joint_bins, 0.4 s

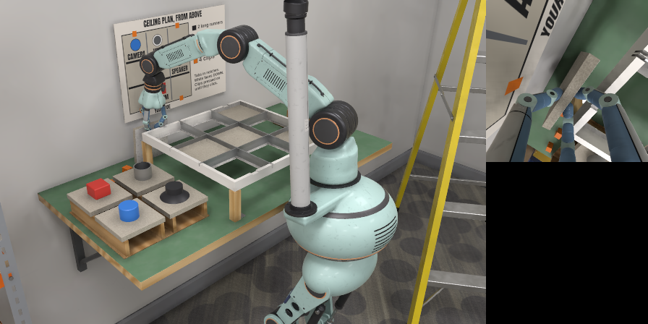R joints -17 48 61 -6 55 -161, 661 187 137, 20 1 -98, -98 -1 -20, 20, tips 0 -16 147, 16 11 147, -15 11 147. Torso joints 303. Base. Camera -813 1132 891, 64 -61 -47, -69 -72 0

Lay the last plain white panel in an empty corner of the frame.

128 122 129 128 134 128 10 128 128 128 128 128 128 127 127 128 128 128 128 128
